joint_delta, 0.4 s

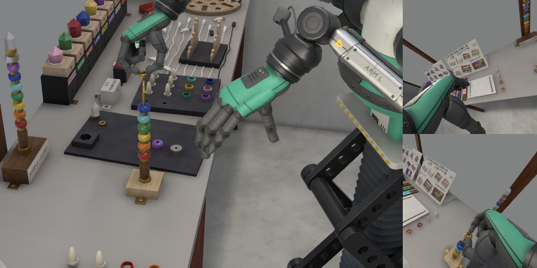R joints 87 59 -76 113 66 -64 68, 526 -134 1096, 2 34 -94, 100 -5 1, 5, tips 18 32 107, 19 59 109, 7 45 66, -10 42 59, -21 41 53. L joints 88 74 -58 127 76 -89 49, 432 250 1174, 0 0 -100, -100 0 0, 96, tips 15 12 123, 21 -106 124, 4 -106 125, -13 -107 122, -28 -104 102. Torso joints 313. Base. Camera 712 1075 1751, -21 -81 -55, -97 23 4

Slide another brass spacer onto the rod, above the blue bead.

R491493495499486506509496t500502498i501496498m500500500r500500499l500500500 B500500500
